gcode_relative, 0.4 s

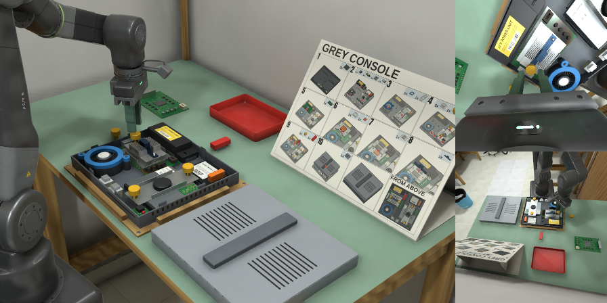R 450 100 80, 0 0 -100, -84 -55 0, 28. Base. Camera -286 -892 734, 63 58 -52, 68 -73 0

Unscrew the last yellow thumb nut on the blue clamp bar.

G91 G1 X0.8 Y0.5 Z-25.4
